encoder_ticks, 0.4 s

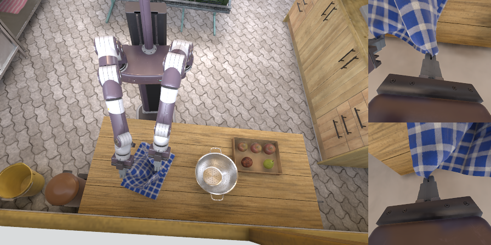R joints -8 40 40 50 -36 21 55, 669 -152 194, 53 -14 -83, 27 96 1, 2. L joints -16 48 5 78 0 14 0, 659 23 256, 55 -15 -82, 27 96 0, 2. Torso joints 817. Camera 868 51 1208, -42 12 -90, 9 99 9
1957,2506,2507,2622,1633,2289,2671,2,1871,2597,2103,2939,2044,2209,2053,2,817

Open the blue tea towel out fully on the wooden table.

1957,2515,2507,2620,1624,2284,2680,1,1871,2603,2105,2937,2042,2202,2055,0,859
